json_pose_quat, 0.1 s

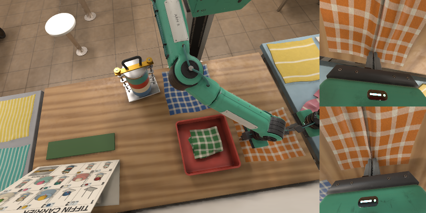R 662 54 13, 0 0 -100, 100 4 0, 2. L 655 289 13, 0 0 -100, -100 -4 0, 2. Base. Camera 717 -327 763, -36 -1 -93, 15 99 -6
{"right": {"position": [0.662, 0.054, 0.013], "rotation": [0.000, 0.694, 0.720, 0.001], "gripper": 0.002}, "left": {"position": [0.655, 0.289, 0.013], "rotation": [0.002, -0.720, 0.694, 0.000], "gripper": 0.002}, "base": [0.000, 0.000, 0.000]}

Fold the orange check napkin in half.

{"right": {"position": [0.662, 0.053, 0.014], "rotation": [0.000, 0.694, 0.720, -0.001], "gripper": 0.000}, "left": {"position": [0.655, 0.289, 0.015], "gripper": 0.000}}
